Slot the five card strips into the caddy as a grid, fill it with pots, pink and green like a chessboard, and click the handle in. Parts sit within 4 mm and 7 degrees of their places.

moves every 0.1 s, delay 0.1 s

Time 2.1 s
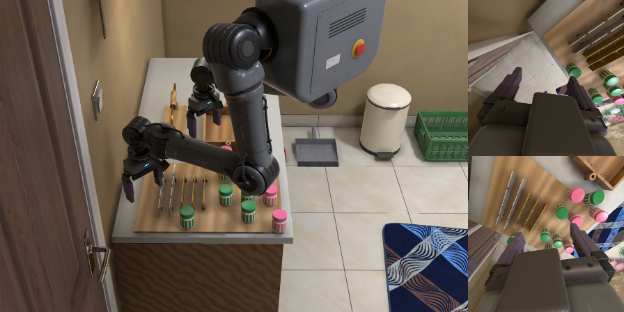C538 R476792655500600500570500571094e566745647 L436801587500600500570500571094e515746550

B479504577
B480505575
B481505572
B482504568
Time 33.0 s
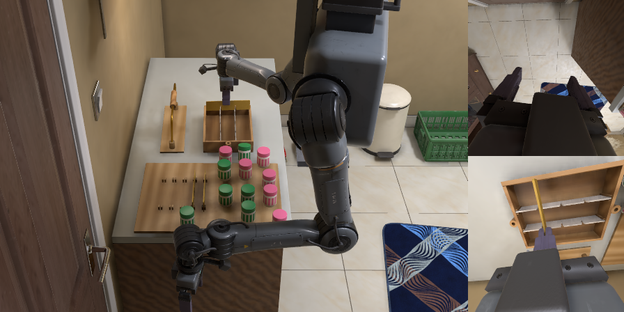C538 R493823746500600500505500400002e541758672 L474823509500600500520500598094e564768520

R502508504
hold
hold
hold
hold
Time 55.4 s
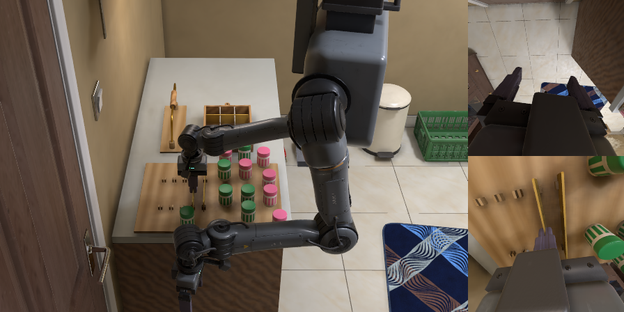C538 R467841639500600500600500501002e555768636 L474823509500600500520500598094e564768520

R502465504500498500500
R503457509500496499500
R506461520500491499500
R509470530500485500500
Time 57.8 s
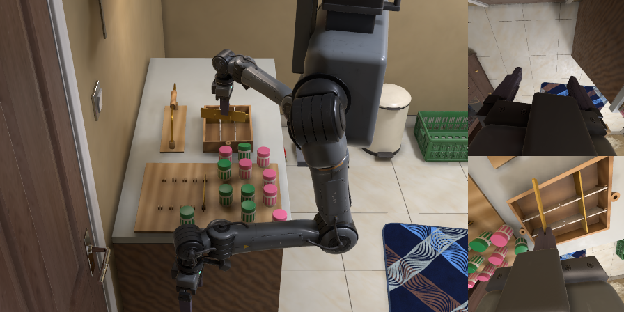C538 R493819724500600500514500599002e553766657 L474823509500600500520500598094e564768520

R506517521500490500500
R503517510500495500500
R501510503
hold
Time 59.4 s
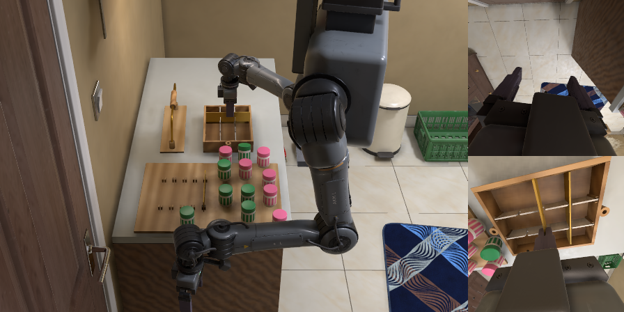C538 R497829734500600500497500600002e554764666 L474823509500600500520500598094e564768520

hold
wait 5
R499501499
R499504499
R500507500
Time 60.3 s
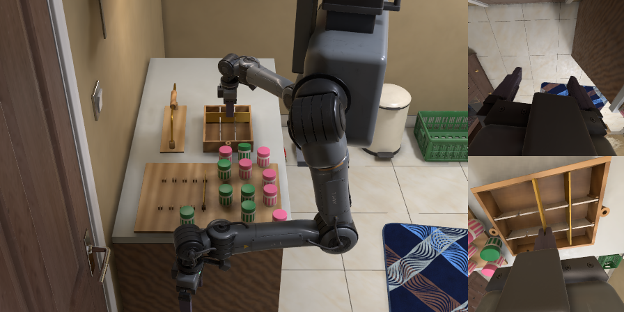C538 R496830733500600500497500600002e554764666 L474823509500600500520500598094e564768520

R501509501
R500511500
R500515500
R500519500
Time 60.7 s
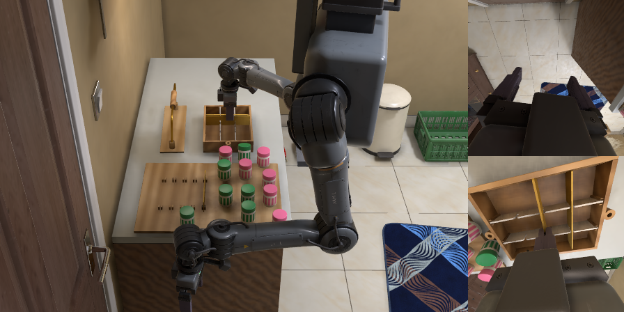C538 R497834734500600500498500600002e554764667 L474823509500600500520500598094e564768520

R500518500
R500515500
R500509499
hold
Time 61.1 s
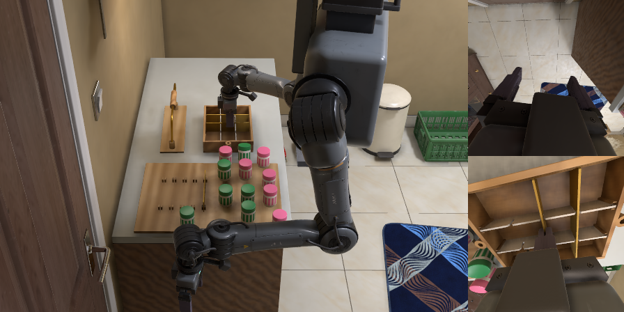C538 R497841734500600500498500600002e555763669 L474823509500600500520500598094e564768520

hold
R500500500
R500500500500500500518
hold
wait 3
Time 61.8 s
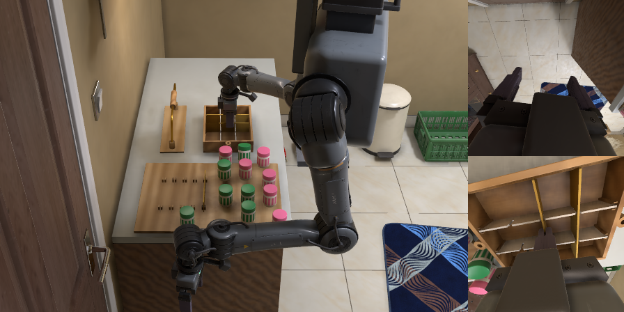C538 R497842734500600501498499600009e555763669 L474823509500600500520500598094e564768520

hold
hold
hold
R500491500
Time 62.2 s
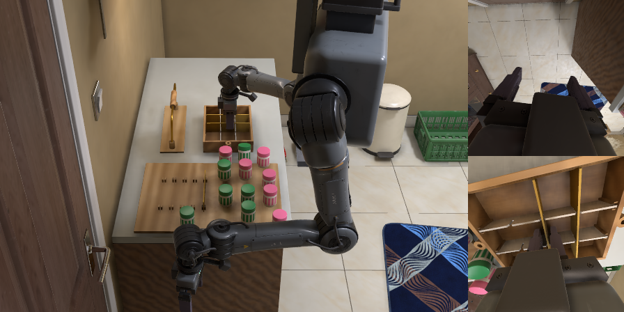C538 R497842734500600501498499600020e555763669 L474823509500600500520500598094e564768520

R500481499
R498471495500502500500
R497466488499506500500
R495473477499512500500
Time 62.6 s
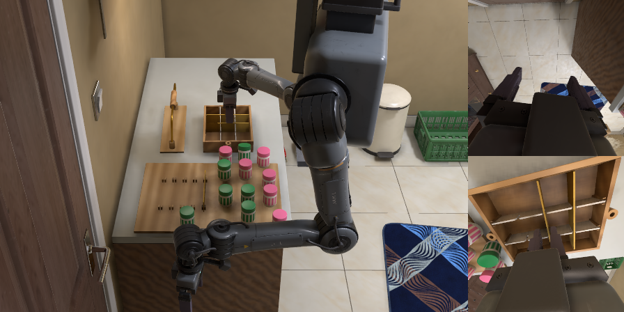C538 R496832732500600501500499600020e555764666 L474823509500600500520500598094e564768520

R493484467500516499500
R492493462500517499500
R492499462500518500500
R492501463500518500500
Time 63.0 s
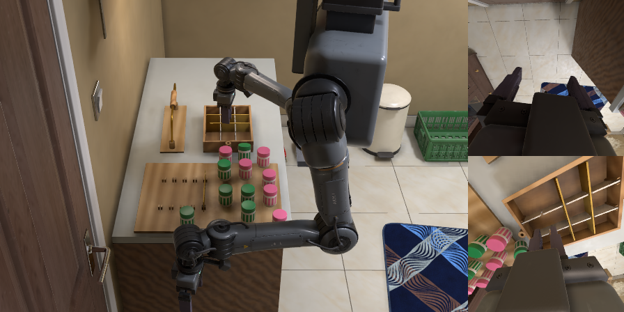C538 R493825718500600500524499597020e556767655 L474823509500600500520500598094e564768520

R492501463499518500500
R491501463499518500500
R491502463500518500500
R492502463500518500500
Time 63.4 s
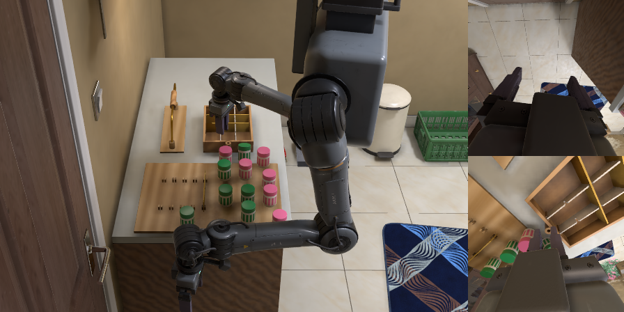C538 R489826701500600500550500587020e561769647 L474823509500600500520500598094e564768520

R492502462500518500500
R492501463500517500500
R492501463500517500500
R492501463499518500500
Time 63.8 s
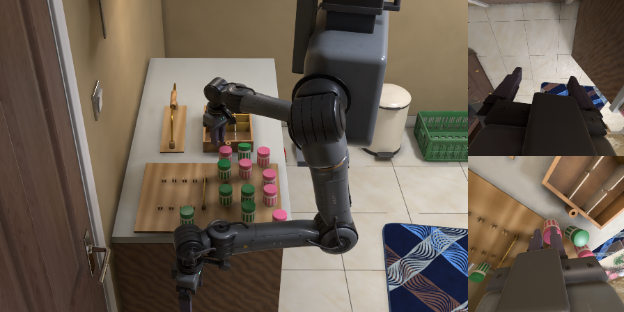C538 R486826684500600500572499570020e566770643 L474823509500600500520500598094e564768520

R492501463499518501500
R492501463500518500500
R492502463500518500500
R491501464500518500500
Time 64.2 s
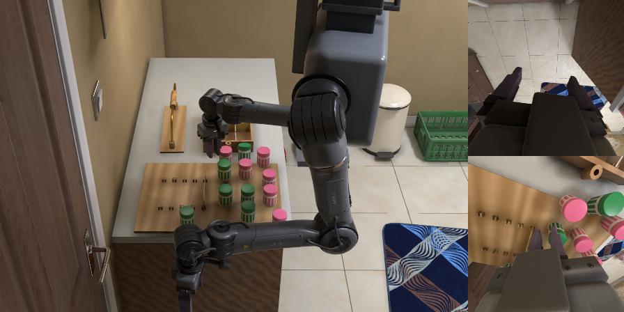C538 R482827668500600500588500547020e569770642 L474823509500600500520500598094e564768520

R491501463500518500500
R491501463500518500500
R492502463499517500500
R493505465499517500500
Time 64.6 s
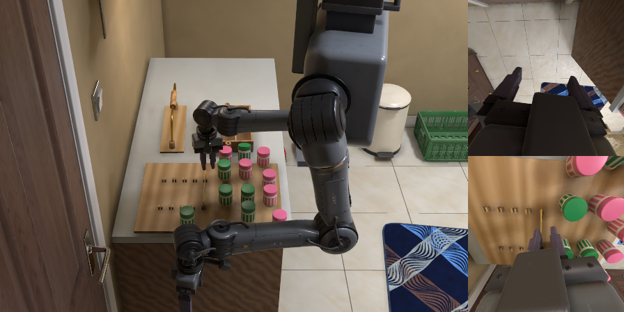C538 R479827651500600500598500521020e568770642 L474823509500600500520500598094e564768520

R493509468500515500500
R495512478500510500500
R498513489500505501500
R500508496
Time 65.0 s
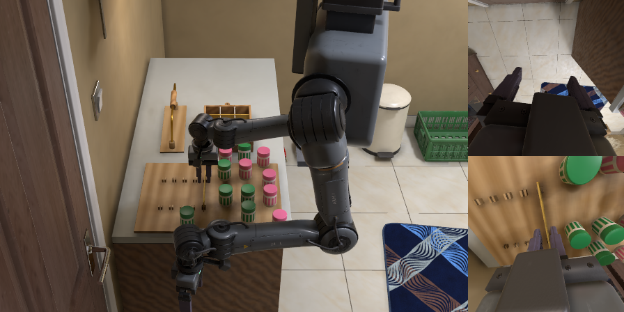C538 R476832639500600500600500502020e564770640 L474823509500600500520500598094e564768520

R500503499
hold
hold
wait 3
R500507500500501499500
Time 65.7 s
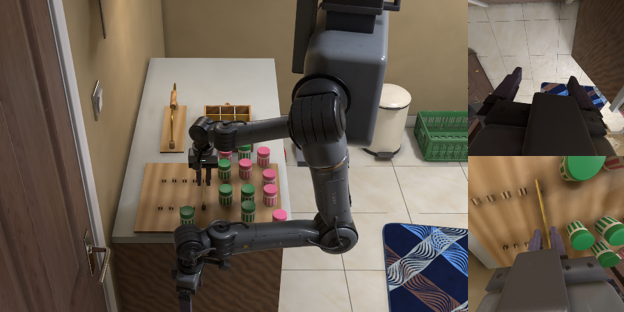C538 R476833639500600500600500501020e564770639 L474823509500600500520500598094e564768520

R501515500
R500517500
R500516500
R500509500
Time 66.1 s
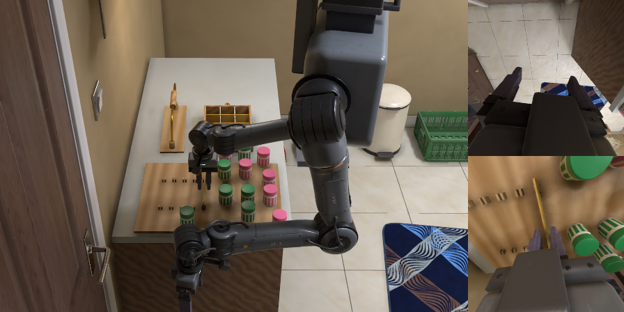C538 R476838639501600500600499500020e564770637 L474823509500600500520500598094e564768520

hold
R500500501
R500500501500500500480
hold
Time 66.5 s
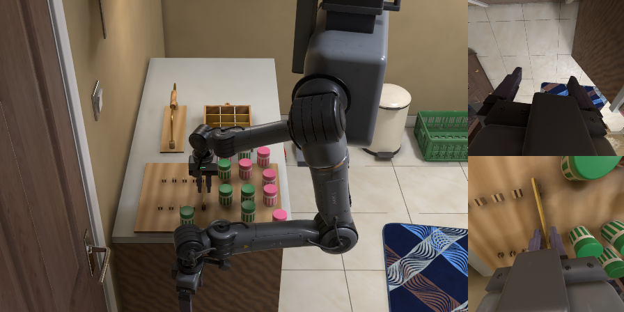C538 R476841639500600500600500500020e563770636 L474823509500600500520500598094e564768520

hold
hold
hold
hold
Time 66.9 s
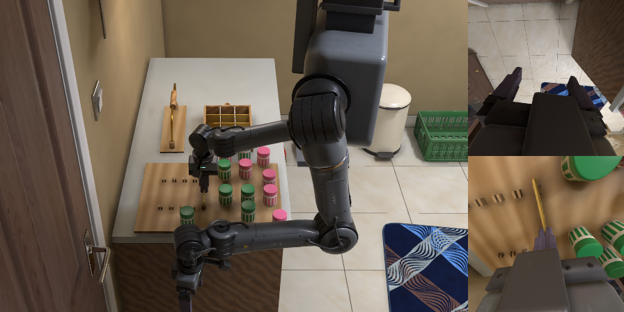C538 R476841639500600500600500500002e563770636 L474823509500600500520500598094e564768520

hold
hold
R500491500
R500480501
R501466504500498500500
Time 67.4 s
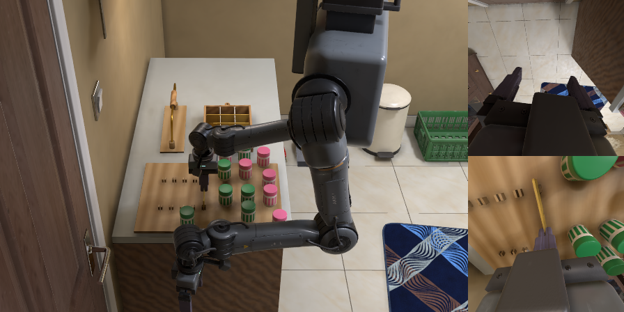C538 R476838639500600500600500501002e563770636 L474823509500600500520500598094e564768520

R502457508500495500500
R504460517500490500500
R506470526499486500500
R508484530499483499500
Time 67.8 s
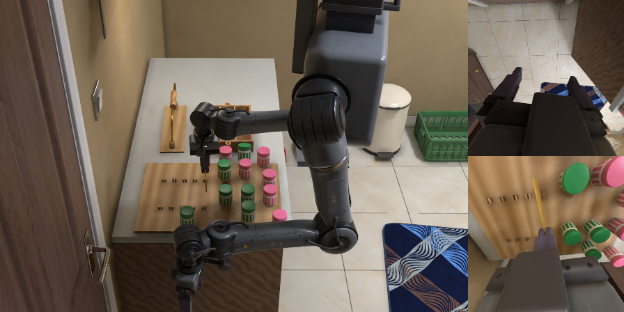C538 R477821645500600500599500512002e566770644 L474823509500600500520500598094e564768520

R509495532500482499500
R508499532501482500500
R508500532501482500500
R508500532500482500500
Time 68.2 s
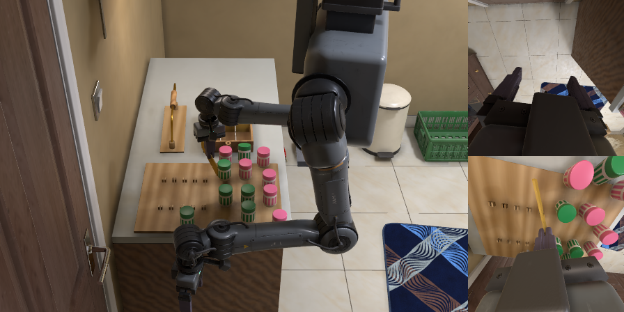C538 R481818659500600500592500538002e569770645 L474823509500600500520500598094e564768520

R508500532500482500500
R508500532500481500500
R508500533500481500500
R508500532500482500500
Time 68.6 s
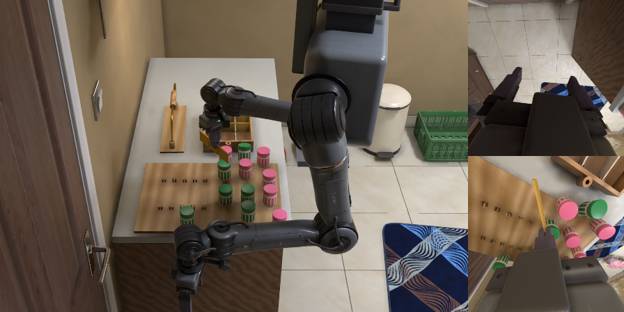C538 R485818673500600499577500563002e569770643 L474823509500600500520500598094e564768520

R508500532501482500500
R508500532501482500500
R508500532500482500500
R508500532500482500500
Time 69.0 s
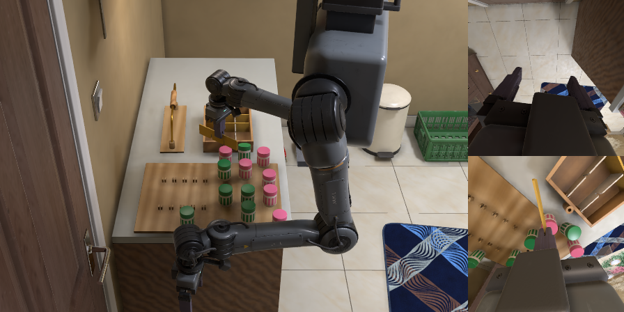C538 R488818688500600500557500582002e567770643 L474823509500600500520500598094e564768520

R508500532500482500500
R508500533500482500500
R508500533500482500500
R508500532501481500500
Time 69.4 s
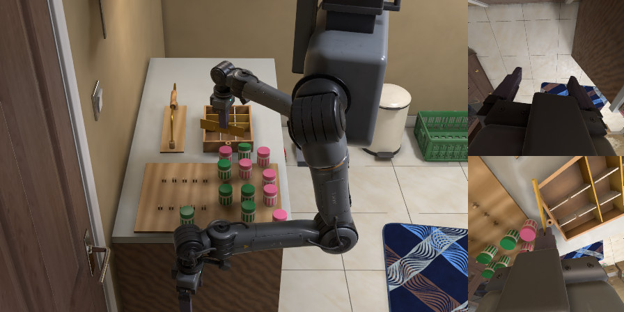C538 R492819702500600499532501595002e562769645 L474823509500600500520500598094e564768520

R508502531501482500500
R508507531500483500500
R507513528500484500500
R504517518500490500500
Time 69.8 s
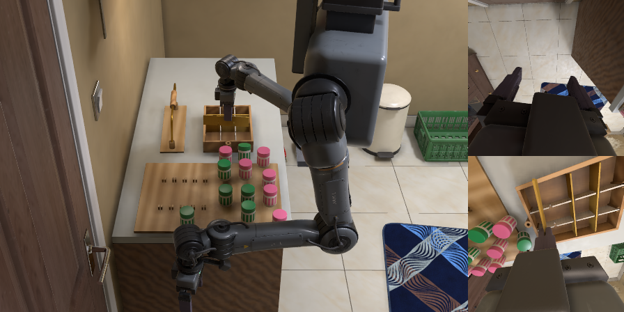C538 R495821716500600499505501600002e558768650 L474823509500600500520500598094e564768520

R503517508500496500500
R501510502
R500503500501499500500
hold
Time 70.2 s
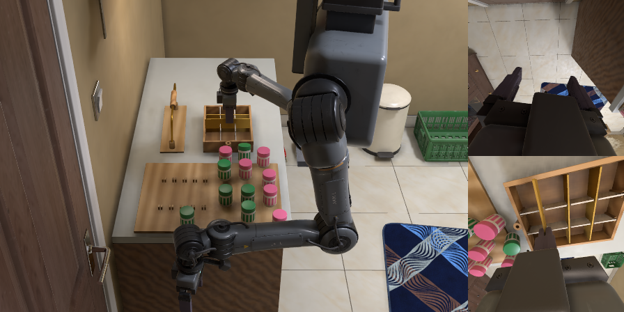C538 R496827719500600499498501600002e557768654 L474823509500600500520500598094e564768520

hold
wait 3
R502503500
R503505501
R503506500500500501500
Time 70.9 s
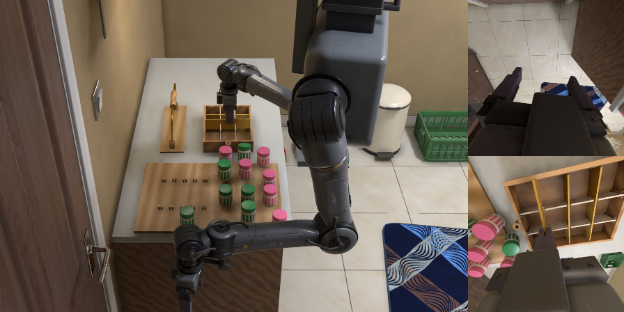C538 R497827719501600500497500600002e558768654 L474823509500600500520500598094e564768520

R502506500
hold
R500501500
hold
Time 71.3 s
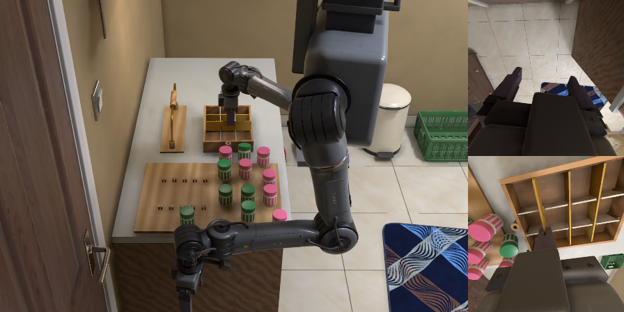C538 R498829719500600500497500600002e559768653 L474823509500600500520500598094e564768520

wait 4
R499500500
R499501500
R499504500
R500507500
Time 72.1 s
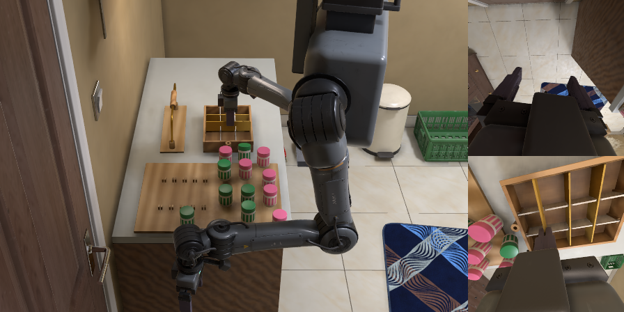C538 R497830719500600500497500600002e558768653 L474823509500600500520500598094e564768520

R500509500
R500511500
R500515500
R500519500
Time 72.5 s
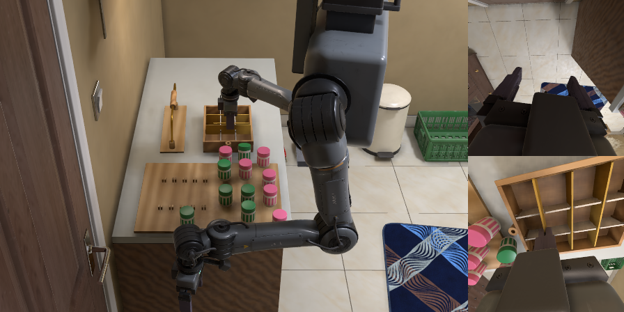C538 R497834719500600500497500600002e559768654 L474823509500600500520500598094e564768520

R500519500
R500515500
R500508500
hold
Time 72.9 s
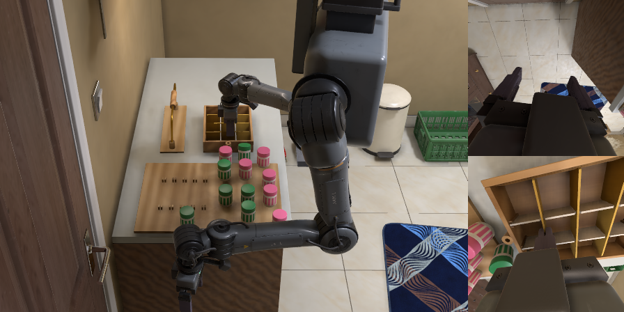C538 R497841719500600500497500600002e559768656 L474823509500600500520500598094e564768520

hold
R500501500500500500518
hold
hold
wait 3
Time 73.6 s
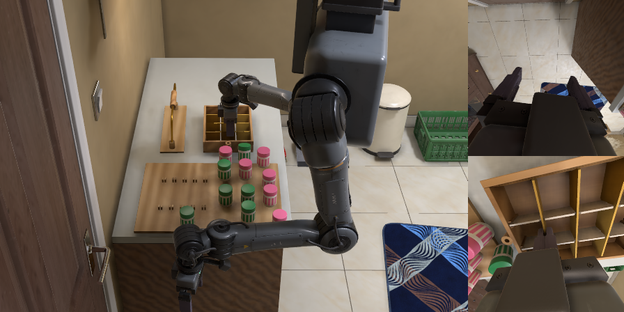C538 R497842719500600500497500600011e559767657 L474823509500600500520500598094e564768520

R500500500
hold
hold
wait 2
R500492500
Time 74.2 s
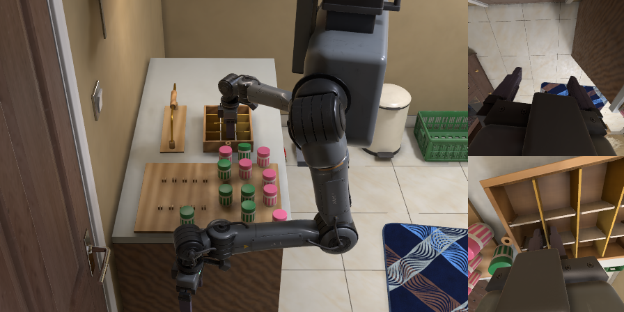C538 R497842719500600500497500600020e559767657 L474823509500600500520500598094e564768520

R500484499
R499475493
R499469484500500500538
R497472472
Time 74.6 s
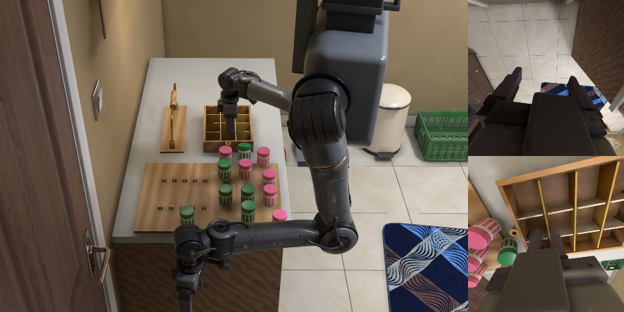C538 R497833717500600500497500600020e559768654 L474823509500600500520500598094e564768520

R496479461
R495486455
R495491453
R495496455
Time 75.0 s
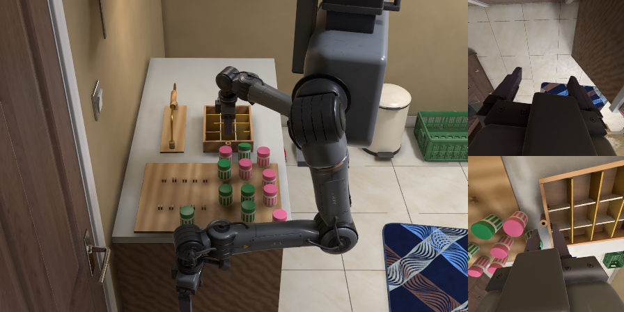C538 R495824700500600500497500600035e564770644 L474823509500600500520500598094e564768520

R496501458
R497506471
R498509484
R499506494
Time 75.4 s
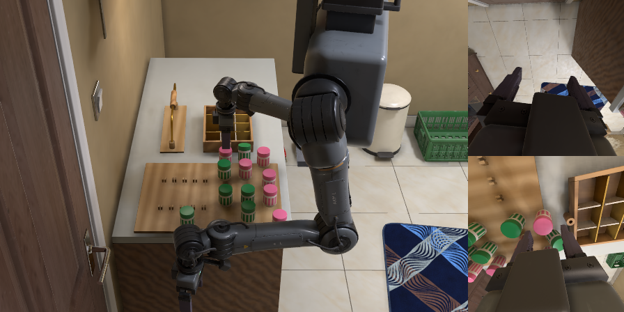C538 R494826685500600500497500600058e571770638 L474823509500600500520500598094e564768520

R500502499499500500500
hold
hold
hold
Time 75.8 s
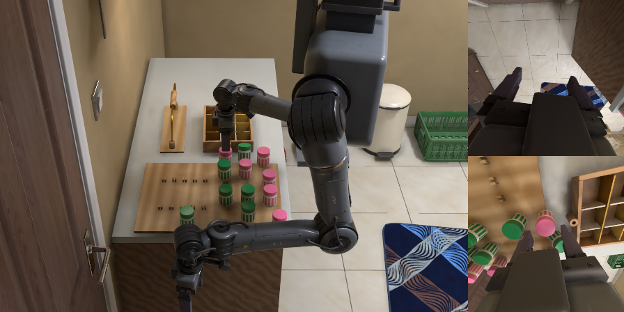C538 R494827684500600499497501600058e571770637 L474823509500600500520500598094e564768520

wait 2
R499509499
R499518499
R500520499
R501518500
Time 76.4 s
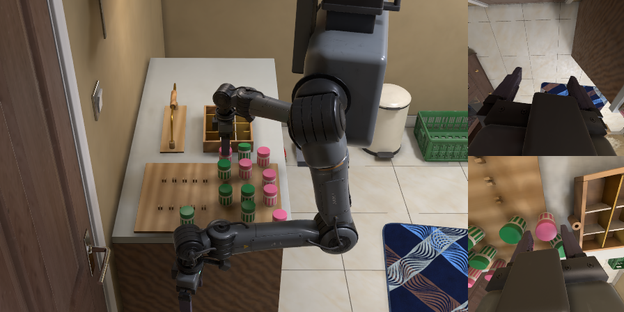C538 R493832683500600499497501600058e571770638 L474823509500600500520500598094e564768520

R501511500
R500504500
hold
R500499500501500500485
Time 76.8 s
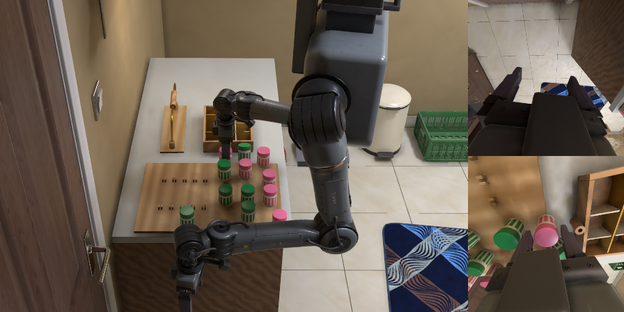C538 R493836683500600499497501600058e571770639 L474823509500600500520500598094e564768520

R500499500
hold
hold
hold
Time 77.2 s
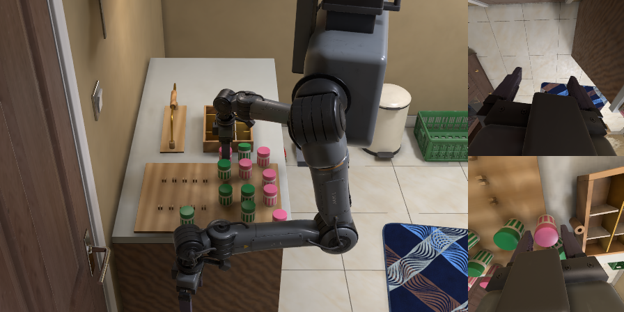C538 R493836683500600500497500600052e572770640 L474823509500600500520500598094e564768520

hold
R500500500500500500496
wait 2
R500492500
R500482502
R500472508499503500500
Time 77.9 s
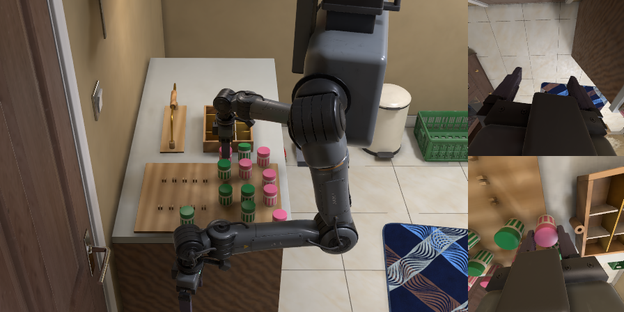C538 R493834683500600500497500600045e572770640 L474823509500600500520500598094e564768520

R500467516499506500500
R500472530500509499500
R500481543500513499500
R500487550500516500500
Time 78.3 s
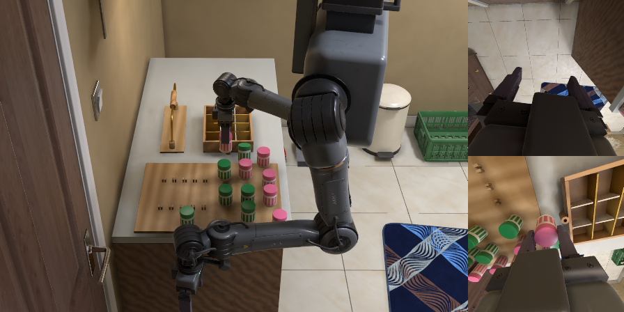C538 R493822691500600500506500600045e567770639 L474823509500600500520500598094e564768520

R501492551501516500500
R501494551501516500500
R501493551501516500500
R500493551500516500500
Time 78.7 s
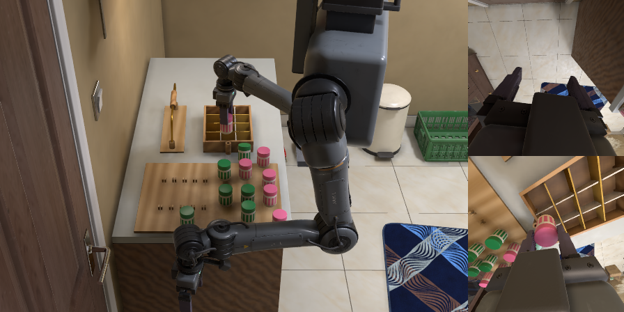C538 R494818713500600500530500595045e558768650 L474823509500600500520500598094e564768520

R501493551500516500500
R501493551501516500500
R501494550501515500500
R500497547501515500500
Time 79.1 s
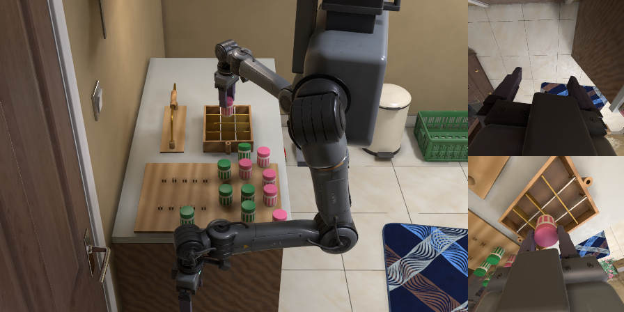C538 R494815736500600499553500585045e550763665 L474823509500600500520500598094e564768520

R500501542500513500500
R501507528500509500500
R501510514501505500500
R500508504
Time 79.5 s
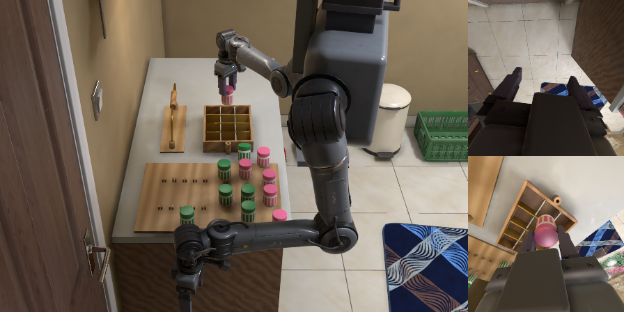C538 R494815754500600499568500573045e544756679 L474823509500600500520500598094e564768520

hold
hold
hold
hold
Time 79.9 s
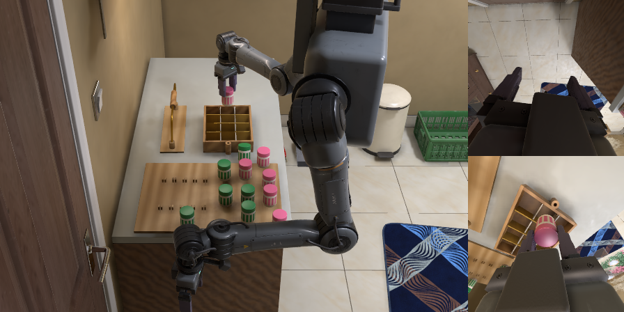C538 R494817755500600500569500573045e544755680 L474823509500600500520500598094e564768520

hold
hold
R500507500
R500515500
R500523500
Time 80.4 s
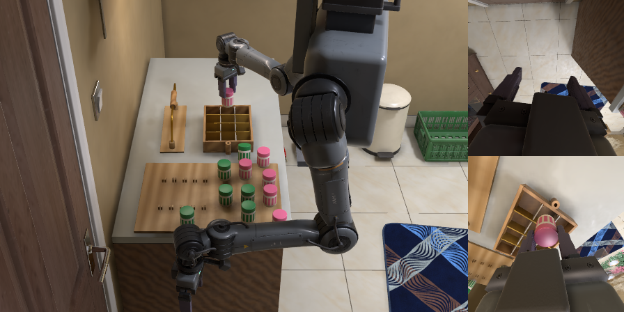C538 R494820755500600500569500573045e544755680 L474823509500600500520500598094e564768520

R500528500
R500529500
R500526500
R500519501
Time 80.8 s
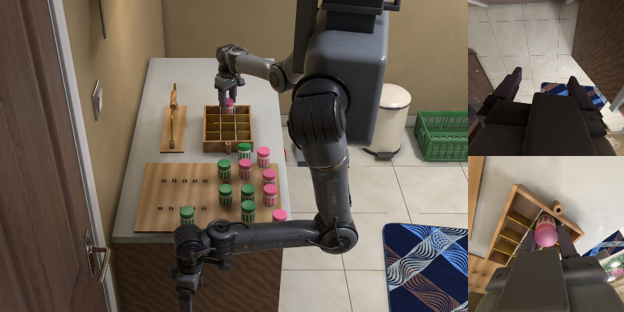C538 R494832755500600500569500573045e543754681 L474823509500600500520500598094e564768520

R500512500
R500505500
hold
hold
R500501500500500500511
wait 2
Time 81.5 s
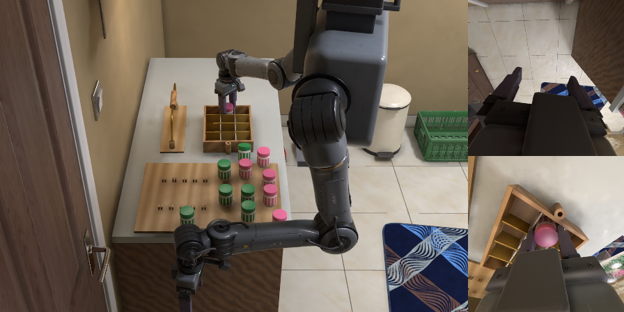C538 R494836755500600500569500573045e541752683 L474823509500600500520500598094e564768520

hold
hold
hold
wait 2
R500491500
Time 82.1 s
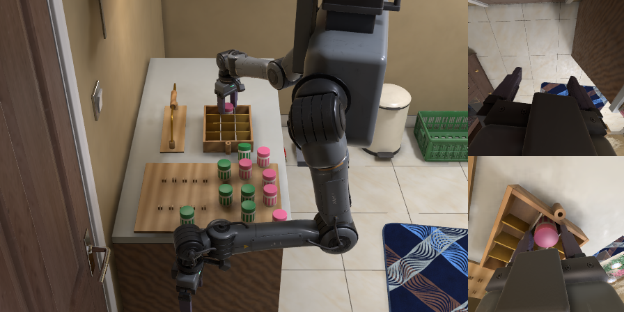C538 R494836755500600500569500573056e541752683 L474823509500600500520500598094e564768520

R500481498
R500473489
R499470477
R499477462
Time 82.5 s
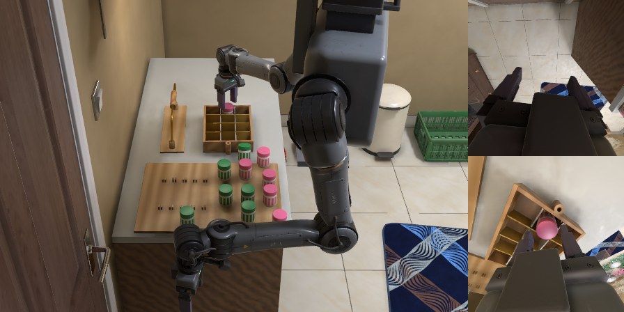C538 R494829753500600500569500573056e544755679 L474823509500600500520500598094e564768520

R499488452
R500496446
R499499446
R499501446499500500500
